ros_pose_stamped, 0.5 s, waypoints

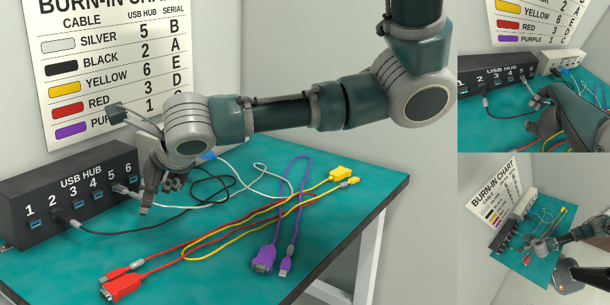R 369 -379 88, 37 0 -93, -2 -100 -1, 27, tips 15 26 124, 24 68 125, 7 68 125, -10 40 66, -21 39 59. Base. Camera 260 335 486, -5 -92 -40, -100 5 0
pose: {position: {x: 0.3686, y: -0.3794, z: 0.0877}, orientation: {x: -0.982, y: 0.009, z: -0.188, w: 0.004}}
gripper: {position: 0.0272}
thumb: {thumb_x: 0.0145, thumb_y: 0.0256, thumb_z: 0.1241}
index: {index_x: 0.0236, index_y: 0.0680, index_z: 0.1252}
middle: {middle_x: 0.0067, middle_y: 0.0675, middle_z: 0.1247}
ring: {ring_x: -0.0100, ring_y: 0.0402, ring_z: 0.0663}
little: {little_x: -0.0214, little_y: 0.0391, little_z: 0.0594}
base: {forward: 0.0000, left: 0.0000, turn_left: 0.000}

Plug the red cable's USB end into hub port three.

pose: {position: {x: 0.3542, y: -0.3193, z: 0.0608}, orientation: {x: -0.967, y: -0.252, z: -0.035, w: 0.000}}
gripper: {position: 0.0273}
thumb: {thumb_x: 0.0142, thumb_y: 0.0255, thumb_z: 0.1243}
index: {index_x: 0.0236, index_y: 0.0679, index_z: 0.1252}
middle: {middle_x: 0.0067, middle_y: 0.0675, middle_z: 0.1248}
ring: {ring_x: -0.0100, ring_y: 0.0402, ring_z: 0.0657}
little: {little_x: -0.0210, little_y: 0.0389, little_z: 0.0592}
base: {forward: 0.0002, left: -0.0001, turn_left: 0.000}
